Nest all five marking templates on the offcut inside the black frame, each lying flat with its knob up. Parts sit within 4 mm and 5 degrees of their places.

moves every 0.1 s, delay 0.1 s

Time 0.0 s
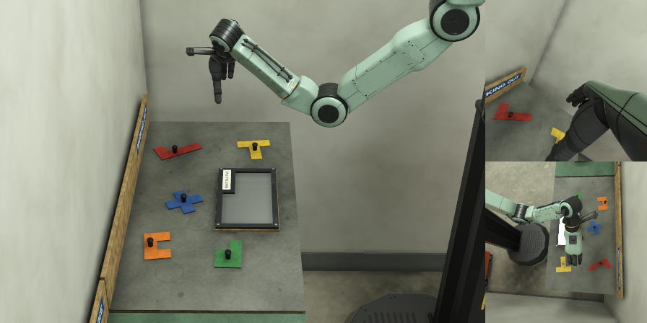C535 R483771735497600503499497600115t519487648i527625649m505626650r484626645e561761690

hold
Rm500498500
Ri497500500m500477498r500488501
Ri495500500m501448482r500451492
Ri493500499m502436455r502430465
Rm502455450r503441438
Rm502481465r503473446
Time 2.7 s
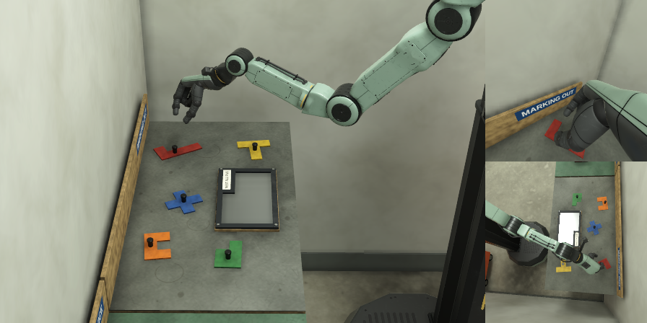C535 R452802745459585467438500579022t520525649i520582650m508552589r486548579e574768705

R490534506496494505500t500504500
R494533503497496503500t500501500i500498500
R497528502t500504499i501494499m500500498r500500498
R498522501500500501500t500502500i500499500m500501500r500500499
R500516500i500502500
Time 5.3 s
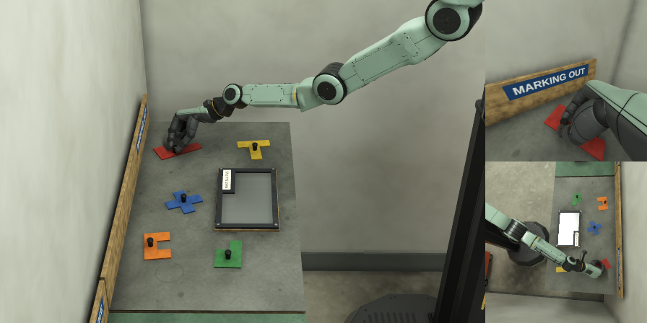C535 R447832747456579457430500571004t520540648i521573650m508553587r487549577e566757714

R500490500t501509498m500500496r500500497
R501488500m500500496r500501497
R500486500
R500488500m500500496r500501497
R500492499
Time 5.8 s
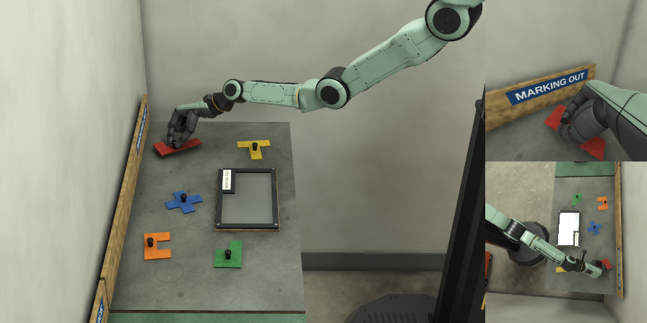C535 R447827747456579457430500571003t520541649i521573650m508553581r486549572e568761713

R500495500t501508498i502491497m500500497r500501497
R500498500500499501500m500501498
hold
R500499500500500500500m500501499r500501499
R500499500
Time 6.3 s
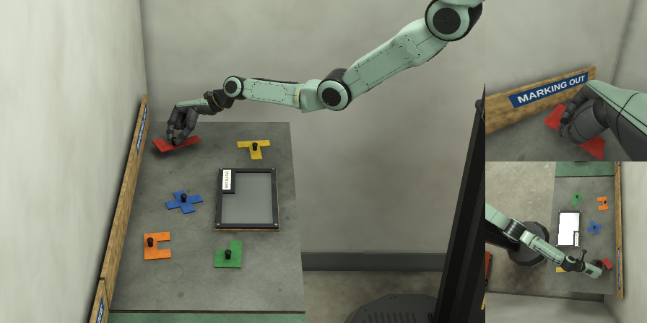C535 R447825747456579457429500571003t520541649i522573650m508554576r486551568e569761712

hold
R500499500
R500494498500501500500
R500489495500502500500
R499487487500506500500
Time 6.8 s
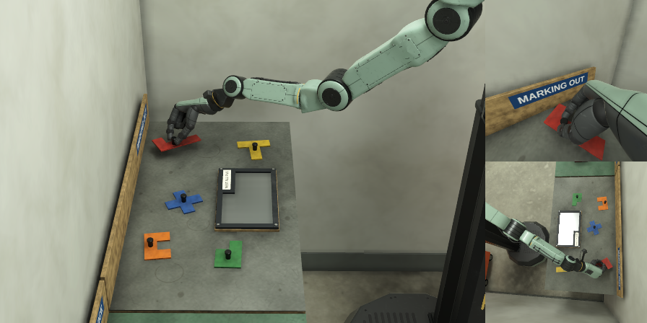C535 R447824747456579457430500571003t520541649i522573650m508554576r486551568e569762712

R498488478500510499500
R497492472500513499500
R497496469500514499500
R496499467500515499500
R496500467500515499500
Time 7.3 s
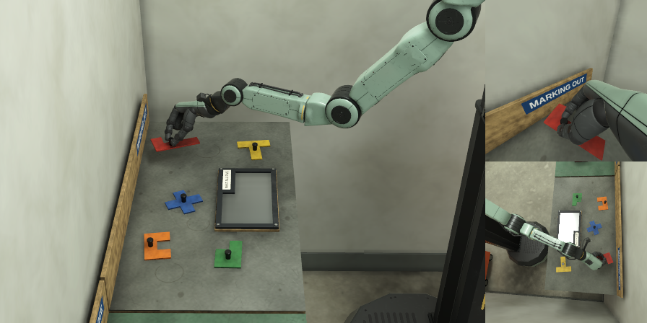C535 R446819735450579466445501583003t520541649i522573650m508554576r486551568e574770700

R496501466500515500500
R496502466500516499500
R496507470500514499500
R497514475500512500500
R498519484500508500500
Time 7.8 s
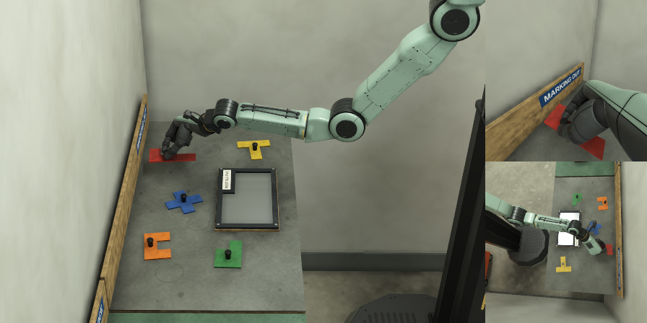C535 R444820718443580482471501596003t520541649i522573650m508554576r486551568e573772687

R499519493
R500517499
R501512500
R500507500
R500504500
